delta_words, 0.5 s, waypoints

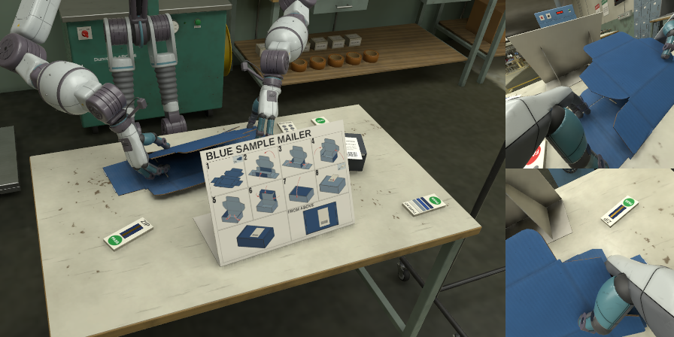R -193 967 1231, 59 59 55, -1 69 -73, 44, tips 21 21 154, 30 86 154, 6 86 154. L 88 995 1426, -24 97 -10, -21 5 98, 102, tips 25 3 153, 30 -118 155, 6 -120 154. Base. Camera 1019, 5 62 78, 100 -8 0

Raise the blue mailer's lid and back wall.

R left 7 up 43 away 29 tipnear 14 ccw 16 tipright 23 open 8t503497500i500505500m500505500 L left 1 down 13 away 2 cw 1 close 2t496499500i500500500m500502501 B500500500
